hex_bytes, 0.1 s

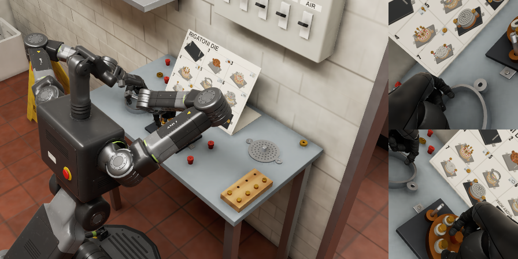R -125 1172 1345, 1 100 3, 50 -3 86, 16, tips 15 25 124, 16 66 126, 6 45 64, -10 42 57, -22 41 51. L -246 1199 1530, 3 100 1, -88 3 -47, 40, tips 15 -9 125, 16 -84 126, 7 -44 74, -10 -40 66, -21 -39 59. Base. Camera 1245, 0 67 74, 100 0 0

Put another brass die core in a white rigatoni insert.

7BB7E77A9800800800A088007E08007F98268008008028148017F2802800800800800800800800800800957800800800800800800800800800800800800800800800800800800
